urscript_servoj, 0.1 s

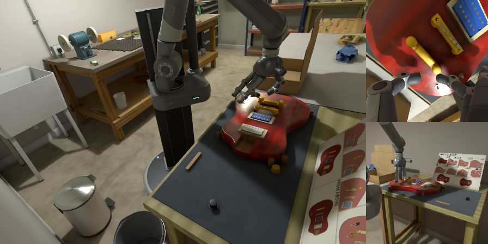R joints -67 12 -11 119 -13 59 133, 299 369 930, 0 -1 -100, -7 -100 1, 32, tips 0 -25 158, 30 125 157, 0 30 162, -30 125 156. Torso joints 674. Base. Camera 995 -120 1386, -81 13 -58, 24 96 -11
servoj([-1.1745, 0.2030, -0.1925, 2.0746, -0.2315, 1.0214, 2.3246])
rq_move(201)
set_thumb([0.000, -0.025, 0.158])
set_index([0.030, 0.125, 0.157])
set_middle([0.000, 0.030, 0.162])
set_ring([-0.030, 0.125, 0.156])
set_torso([0.674])
set_base([0.000, 0.000, 0.0000])

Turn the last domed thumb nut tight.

servoj([-1.1520, 0.1611, -0.2022, 2.1321, -0.2282, 0.9983, 2.2989])
rq_move(218)
set_middle([0.000, 0.019, 0.159])
set_base([0.000, 0.000, 0.0008])
